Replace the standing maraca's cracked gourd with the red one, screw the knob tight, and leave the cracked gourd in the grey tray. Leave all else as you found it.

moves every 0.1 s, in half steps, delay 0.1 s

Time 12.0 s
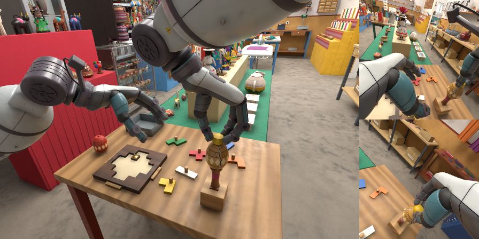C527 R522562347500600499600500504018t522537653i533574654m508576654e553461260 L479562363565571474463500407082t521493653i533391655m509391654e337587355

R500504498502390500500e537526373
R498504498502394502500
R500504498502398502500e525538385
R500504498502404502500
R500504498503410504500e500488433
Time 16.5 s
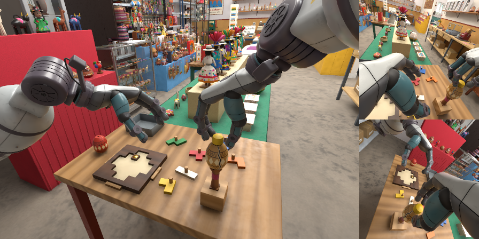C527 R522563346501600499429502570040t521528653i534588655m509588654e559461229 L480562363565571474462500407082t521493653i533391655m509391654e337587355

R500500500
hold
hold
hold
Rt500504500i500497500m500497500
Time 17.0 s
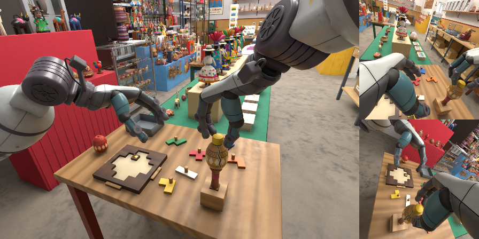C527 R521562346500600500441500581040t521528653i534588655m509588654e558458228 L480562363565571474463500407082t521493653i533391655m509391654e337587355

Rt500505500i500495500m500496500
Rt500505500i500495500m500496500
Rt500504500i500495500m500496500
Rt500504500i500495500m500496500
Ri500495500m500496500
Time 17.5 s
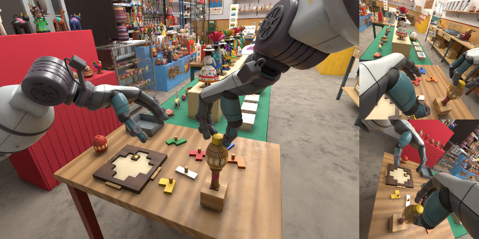C527 R521562346500600500441500581030t522533653i534583655m509583654e558458228 L480562363565571474463500407082t521493653i533391655m509391654e337587355

Rt500503500i500495500m500496500
Rt500504500i500495500m500496500
Rt499500500i500499500m500501500
R500502500t500506498i499497499m500498499
Rt501513496i499495498m499495498
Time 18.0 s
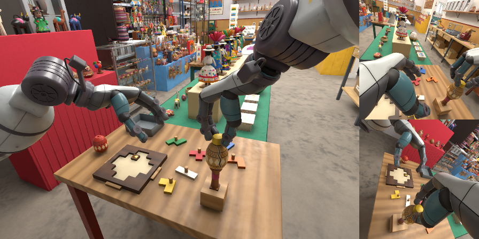C527 R521562346500600500441500581022t521536654i534577655m509579654e558458228 L480562363565571474463500407082t521493653i533391655m509391654e337587355

Rt502518495i499492497m499492497
hold
Ri499492498m500492497
R500500500500492500500
R500500500500478500500
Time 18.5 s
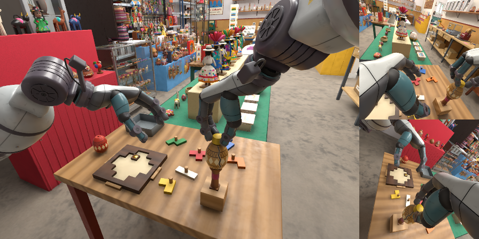C527 R521562346500600500441500581019t522538653i534576654m509578654e558458228 L480562363565571474463500407082t521493653i533391655m509391654e337587355

R502500500500454500500
R502500502500426500500
R502502502500406500500e510558567
R499502504498394500500
R498500502498390500500e489526606
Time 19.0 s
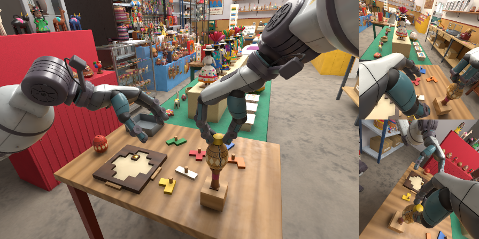C527 R522562346501600501407500536018t522538653i534576655m509578654e561469235 L480562363565572474463500407082t521493653i533391655m509391654e337587355

R498500502498390500500
R500502502498390498500e472506613
R498502500498388498500
R498502500497388496500e465496596
R498502500497390496500
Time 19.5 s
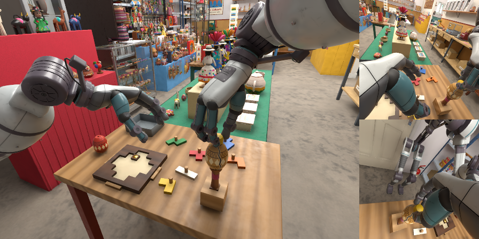C527 R522562346499600502418500443018t522538653i534576655m509578654e557472260 L480562363565572474463500407082t521493653i533391655m509391654e337587355

R500502502497390496500e465490574
R500502500497388496500
R500502500497388494500e474484544
R500502500499390494500
R500502500499390496500
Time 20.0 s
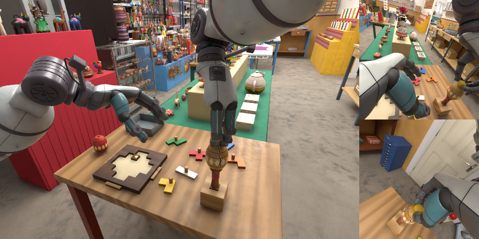C527 R522562347499600500502500400018t522538653i534576655m509578654e549470275 L480562363565571474463500407082t521493653i533391655m509391654e337587355

R500502500499390496500e493476497
R500502500499388496500
R500502500502388498500e510478466
R500502500502390498500
R502502498502390498500e524484434
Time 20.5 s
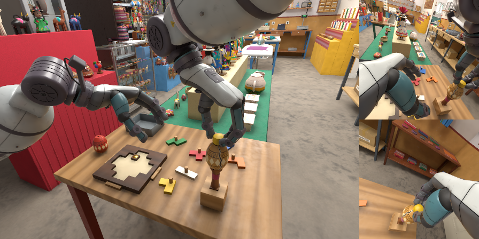C527 R522562347499600499584501445018t522538653i534576655m509578654e548464273 L479562363565571474463500407082t521493653i533391655m509391654e337587355

R500502498502390498500
R500502500502388500500e537500402
R500502500502388500500
R502502498504388499500e539518373
R500502498504390501500e537532369
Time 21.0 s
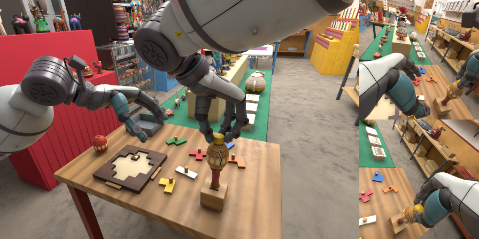C527 R522562347500600498592500538018t522538653i534576655m509578654e555461253 L479562363565571474462500407082t521493653i533391655m509391654e337587355

R500502498502394502500
R502502498502400502500
R500502498502406502500e514530410
R498502498503412504500e500494437
R500502500503432504500e488460470
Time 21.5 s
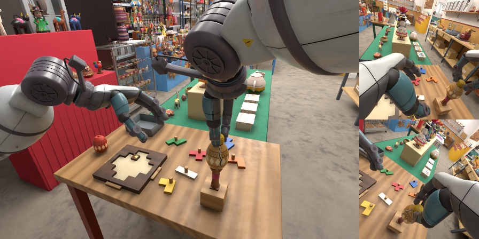C527 R521562347501600498529501596018t522538653i534576655m509578654e561467226 L479562363565571474463500407082t521493653i533391655m509391654e337587355

R502500502503464504500
R500502502t500515496i498492497m500493498
hold
hold
Rt500509498i499495499m500496499
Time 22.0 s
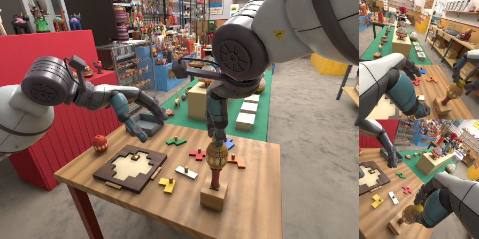C527 R521562347500600500506500600018t522538653i534576654m509578654e560462223 L480562363565571474463500407082t521493653i533391655m509391654e337587355

R500502500502504500500t500501500i500499500m500499500
R500502500502510500500t500499500i500501500m500501500
R500502498500522500500
R500504500498548500500t500500499i500501500m500501500e514538510
R500502502500576500500t501500500i500501500m500501500e516554532
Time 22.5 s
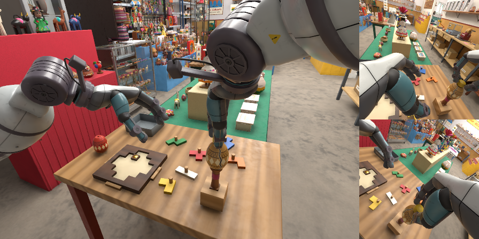C527 R521562346500600500517500599022t522536653i534577655m509579654e560462223 L480562363565571474463500407082t521493653i533391655m509391654e337587355

R502502502500594500500t501496500i500505500m500505500
R500498502502602500500t500491500i500512499m500509499e489488594
R496498503500606498500t499493500i500510500m500507500
R496500503500610498500i500505500e469474630
R498500502498612498500
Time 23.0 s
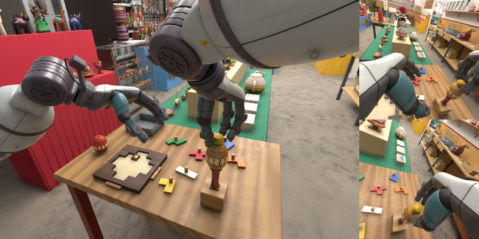C527 R522562347498600501586501552040t522528653i534588654m509588654e560466239 L480562363565572474463500407082t521493653i533391655m509391654e337587355

R500500502498612498500e462490623
R500498502496610499500
R500500500496612499500e467510596
R500500500496612499500i499500500e465504584
R498502500496612499500
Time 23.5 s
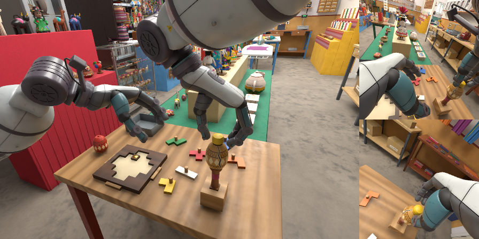C527 R522562347499600502590501457040t521528653i534588654m509588654e552464266 L480562363565572474463500407082t521493653i533391655m509391654e337587355

R500500500496612501500
R500500500496612501500e492524532
R500498500498610502500
R500500500498610502500e508526501
R500500500498612502500
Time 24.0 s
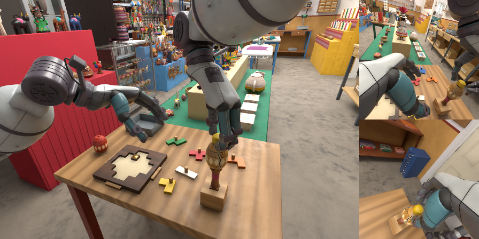C527 R522562347500600501515501401040t521528653i533588654m509588654e548468277 L480562363565571474463500407082t521493653i533391655m509391654e337587355

R500500500498612502500e526530465
R500498500500612502500e535534447
R502500500500612502500
R502498500501612504500e536516420
R500500500503612504500
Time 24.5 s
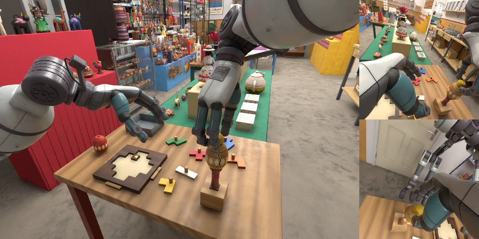C527 R522562347502600500433501426040t521528653i533588654m509588654e554474267 L480562363565571474463500407082t521493653i533391655m509391654e337587355

R500498500503612504500
R500494502503614504500
R500498498503614504500
R502498498504612501500
R500496498504606501500e507474397
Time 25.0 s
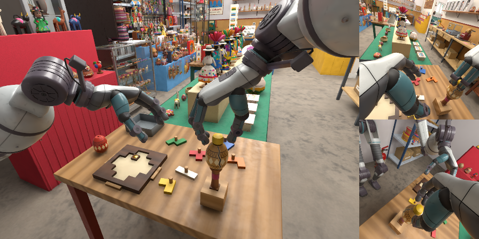C527 R521563347501600498403501525040t521528653i533588654m509588654e561472244 L480562363565571474462500407082t521493653i533391655m509391654e337587355

R498496500505598503500
R498498500505586503500
R500498500504556501500
hold
hold
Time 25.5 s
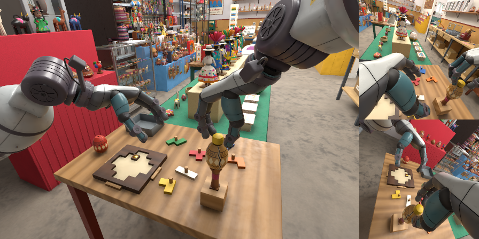C527 R521562346500600499441500581040t521528653i533588654m509588654e559461227 L479562363565571474463500407082t521493653i533391655m509391654e337587355

hold
hold
hold
Rt500503500i500498500m500497500
R498500502t500504500i500496500m500495500
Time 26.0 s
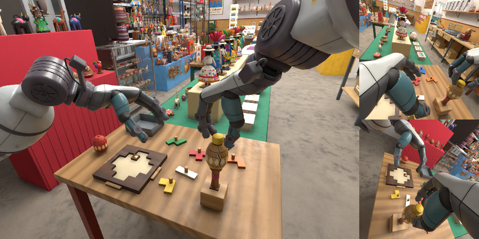C527 R521562346500600500441500581040t521528653i533588654m509588654e559460227 L480562363565571474463500407082t521493653i533391655m509391654e337587355

Rt500504500i500496500
Rt500504500i500496500m500495500
Rt500503500i500496500m500496500
Rt500503500i500496500m500495500
Rt500503500i500496500m500495500
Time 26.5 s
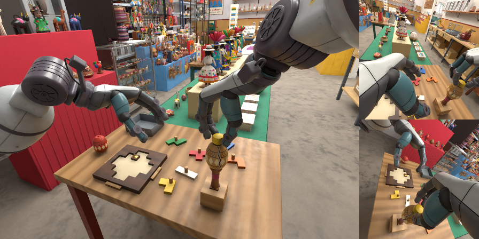C527 R521562347500600500441500581027t522534653i533582654m509580654e559460227 L480562363565571474463500407082t521493653i533391655m509391654e337587355

Rt500503500i500496500m500495500
Rt500499500i500496500m501500500
Ri500496500m500501500
Ri500495500
Rt500507499i500499499m500496499
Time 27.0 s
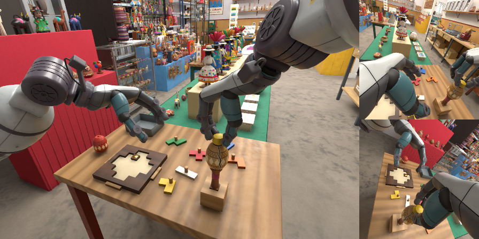C527 R521562347500600500441500581023t522533653i533576655m509578655e559460227 L480562363565571474463500407082t521493653i533391655m509391654e337587355

Rt501513498i500498499m500494498
Rt501509498i500499499m500496498
Rt501509498i499497499m499495498
Rt501510498i499495499m499494498
R500500500500494500500t501511497
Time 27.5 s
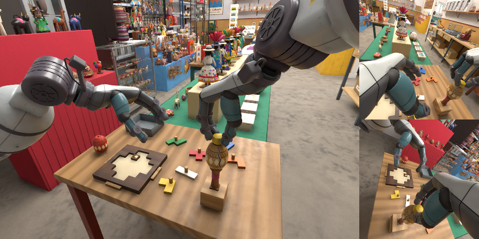C527 R521562347500600500441500581020t522536653i534576654m509577654e559460227 L480562363565571474463500407082t521493653i533391655m509391654e337587355

R500500500500480500500t501512497i499494498m500493498
R502500500500456500500
R502500502500430500500i499494498m500493497e515558536
R500502502500412500500t500514496i499493498m500492497
R500502502498400500500t500516496i499492498m499491497e500536586
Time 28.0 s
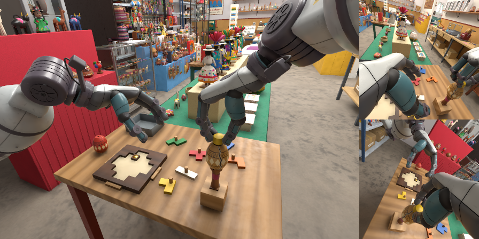C527 R521562346501600501421500561019t522537653i533576654m509576655e561468230 L480562363565572474463500407082t521493653i533391655m509391654e337587355

R498500502498392500500t500517495
R498502502498388498500e482516611
R498502502498388498500
R500502502498390498500
R500502502497390496500e464494602
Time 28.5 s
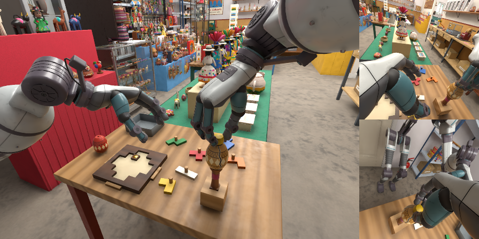C527 R522562347499600502407500463018t522537653i534575655m508576655e559474253 L480562363565572474463500407082t521493653i533391655m509391654e337587355

R498502500497388496500
R498502500497388496500e465490576
R500502500497390494500
R500502500499390494500e472484548
R500502500499388494500
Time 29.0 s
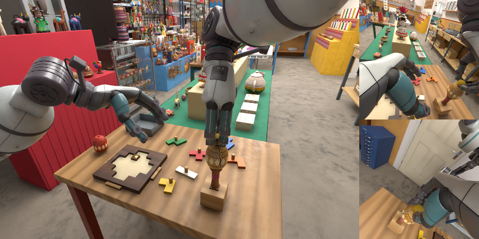C527 R522562347499600501478501403018t522537653i534575655m508576655e551472273 L480562363565571474463500407082t521493653i533391655m509391654e337587355

R500502500499388496500e485480517
R500502500499390496500
R500502500499390496500e501480486
R500502500501388496500
R500502500502388498500e514478455
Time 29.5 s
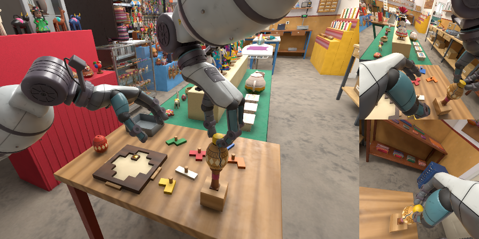C527 R522562347499600499568500427018t522537653i534575655m508576655e549466275 L479562363565571474463500407082t521493653i533391655m509391654e337587355

R500502500502390498500
R500502500502390498500e528490424
R500502500502390500500
R502502500502388500500e538506389
R500502498504388499500t499516495i498492497m500491496
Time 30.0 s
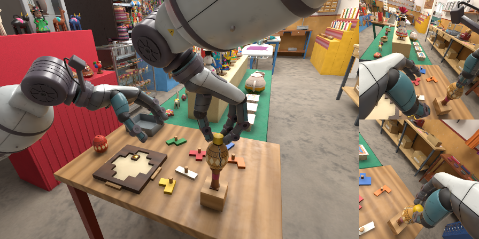C527 R522562347500600499600500505018t522537653i534575655m508576655e554462259 L479562363565571474463500407082t521493653i533391655m509391654e337587355

R500502498504390501500e538528367
R500502498502394502500
R502502498502398502500e525538381
R500502498504404501500
R500502498503412504500e503502430
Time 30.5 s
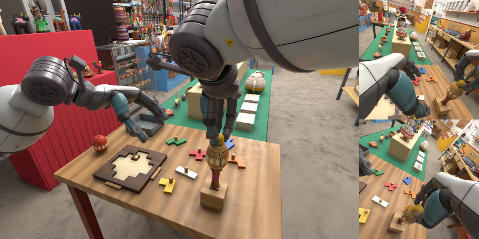C527 R521562347501600498547501588018t522537653i533575654m508575654e561467231 L479562363565571474463500407082t521493653i533391655m509391654e337587355

R500502500503426504500e489464465
R500502502502456502500
R500500502502484502500
R500502500
Rt499516496m500492497
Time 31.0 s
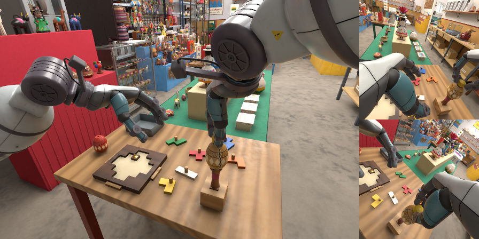C527 R521562347501600500506500600018t522537653i533575654m508575654e560464222 L479562363565571474463500407082t521493653i533391655m509391654e337587355

Rt499512497i499495498m501494497
Rt499514496i499494498m501493497
Rt499510498i499495499m500495498
Rt500503500i500498500m499498500
R500502500500504500500t500499500i500501500m499500500
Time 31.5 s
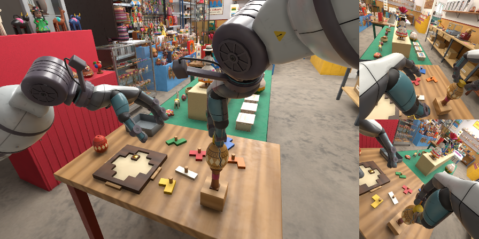C527 R521562347500600500506500600019t521536653i533575654m509576654e560464222 L480562363565571474463500407082t521493653i533391655m509391654e337587355

R500502500500512500500
R498502500500524500500m500501500
R498502500500546500500t500499500i500501500e505514517
R500502500500568500500t500497500i500504500m500503500
R502500502502586500500t501493500i500510500m500510500
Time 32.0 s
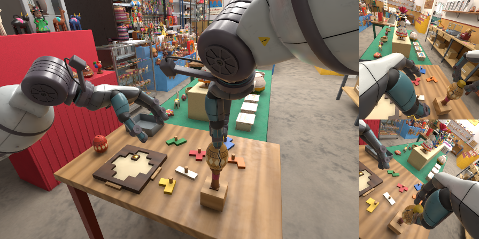C527 R521562347500600499530501595024t521534653i534577654m508578655e561465224 L480562363565571474463500407082t521493653i533391655m509391654e337587355

R501500504502596500500t501493500i500510500m500510500e485478592
R499498504500604498500t500496500
R498500502498608498500t500499500m501502500e465470631
R498498502498610498500t500501500
R498500502498612498500e460488623
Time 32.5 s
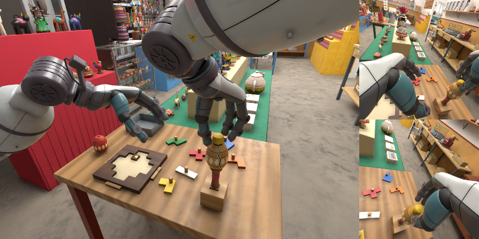C527 R522562347499600501593501538041t521527653i534588654m509588655e557460245 L480562363565572474463500407082t521493653i533391655m509391654e337587355

R498498502496612499500
R500502500496612499500e464508600
R500500500496610499500
R500500500496610501500e478524565
R500500500496612501500
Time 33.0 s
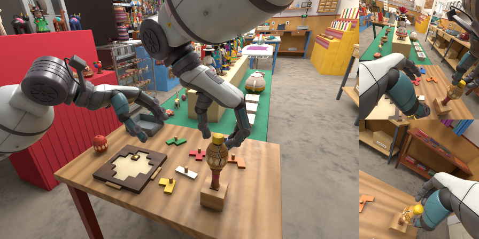C527 R522562347500600502583501444040t522528653i534588654m509588655e549460270 L480562363565572474463500407082t521493653i533391655m509391654e337587355

R500500500496612501500e494528532
R498498500498612502500
R498500500498612502500e509528502
R500500500498612502500
R500500500499610504500
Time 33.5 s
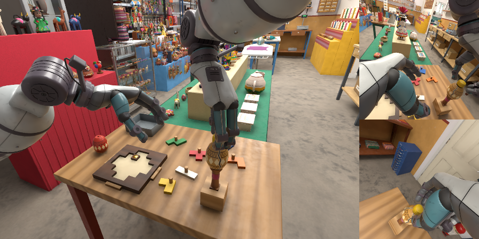C527 R522562347501600501499501400040t522528653i534588654m509588655e548467277 L480562363565571474463500407082t521493653i533391655m509391654e337587355

R500498500501612504500e528520456
R502498502501612504500
R502498500501612504500e537514424
R500498502503612504500
R500496500503612504500e535504402
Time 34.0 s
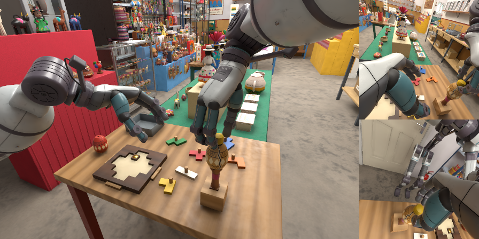C527 R522562347501600499416501445040t522528653i534588654m509588655e554470265 L480562363565571474463500407082t521493653i533391655m509391654e337587355

R500498500503612504500
R500498500503612504500e527496383
R500496500504612501500
R500496500504608501500e509474395
R498496500504600501500
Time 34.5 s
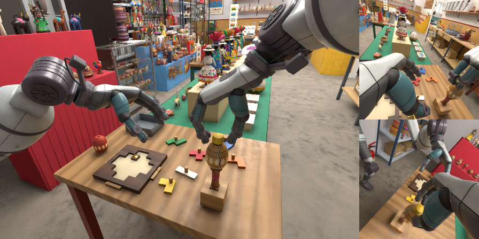C527 R522562347501600498408502539040t522528653i534588654m509588655e560468241 L480562363565571474462500407082t521493653i533391655m509391654e337587355

R498496500505592503500
R498496500504562501500
R500496500504528501500
hold
hold
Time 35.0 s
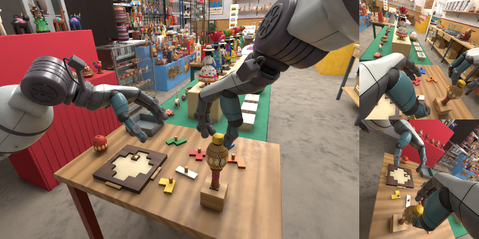C527 R521562346500600499442500581040t522528653i534588654m509588655e557456229 L479562363565571474463500407082t521493653i533391655m509391654e337587355

hold
hold
Rt500502500i500498500m500496500
R498498502t500505500i500496500m500494500
Ri500496500m500494499
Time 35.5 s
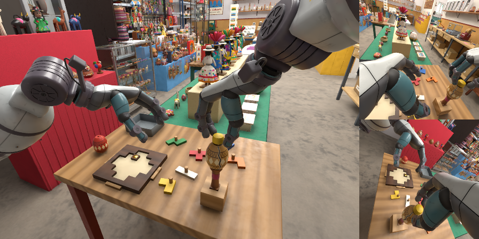C527 R521562346500600500442500581037t522529653i534587654m509586655e558456228 L479562363565571474463500407082t521493653i533391655m509391654e337587355

Rt500504500i500496500m500494499
Rt500504500i500496500m500495500
Ri500496500m500496500
Rt499504500i500496500m500496500
Rt499499500i500496500m499500500
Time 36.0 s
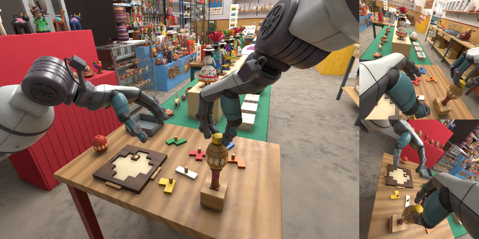C527 R521562347500600500442500581024t522535653i534580654m509578655e557456229 L480562363565571474463500407082t521493653i533391655m509391654e337587355

Ri500496500
Ri500496500
Ri500496500m501500500
Rt500503500i500499500m501499500
Rt501508498i500499499m500497499
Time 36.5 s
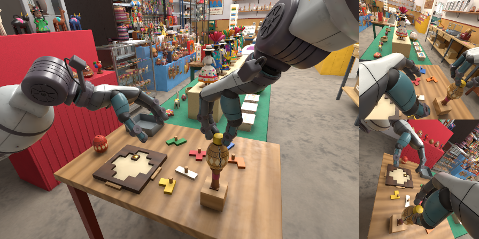C527 R521562347500600500442500581023t521533653i534575655m509578655e557456229 L480562363565571474463500407082t521493653i533391655m509391654e337587355

Rt501510498i499498499m500496499
R500502500500494498500t501510498i499496499m500496498
R500500500500480498500t501510498i499495499m500495498
R500500500500458500500t501511497i499494498e520556507
R502502500500430500500t501512497m499494498
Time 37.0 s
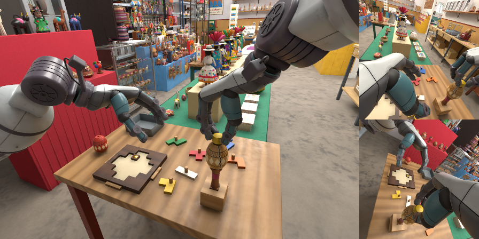C527 R521562347501600500434500575020t522537653i534575655m509577654e558458229 L479562363565571474463500407082t521493653i533391655m509391654e337587355

R504502501500410500500t501513496i499493497m499493497
R501500504498396500500t501515496e502542587
R499500504498392500500i499492498m500492497
R496502503498390500500t500515496
R498502500498388498500e474508611
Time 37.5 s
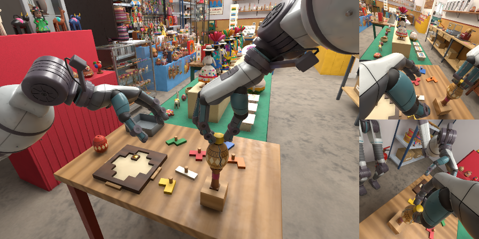C527 R522562347500600502400500502018t522537653i534575654m509577654e560470243 L480562363565572474463500407082t521493653i533391655m509391654e337587355

R498502500497388496500
R498502502495388497500e464500602
R498502502495390497500
R500502500497390496500
R500502500499388496500e468482557
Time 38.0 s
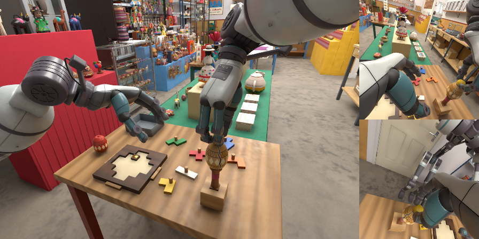C527 R522562347499600501435500424018t522537653i534574654m509577654e553471267 L480562363565572474463500407082t521493653i533391655m509391654e337587355

R498502500499388496500
R498502500497390496500e479484530
R500502502499390494500
R500502502499388496500e492480501
R498502500499388496500
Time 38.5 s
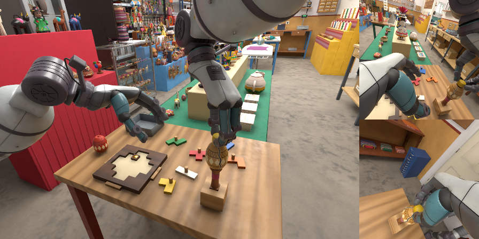C527 R522561347499600500526501403018t522537653i534574654m509577654e548467277 L480562363565571474463500407082t521493653i533391655m509391654e337587355

R500502498501390496500
R500502500502390498500e514476455
R500502500502388498500
R500502500502388498500e528488424
R500502498502388498500
